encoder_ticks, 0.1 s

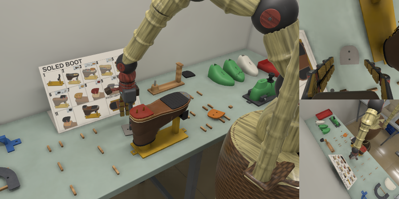R joints -23 32 34 82 0 32 131, 580 235 60, 0 0 -100, -95 30 0, 93. Torso joints 295. Base. Camera -251 759 835, 66 -50 -56, -60 -80 2
1785,2407,2439,2983,2043,2408,3536,93,295,0,0,2048

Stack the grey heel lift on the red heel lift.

1785,2413,2441,2980,2043,2403,3536,93,295,0,0,2048
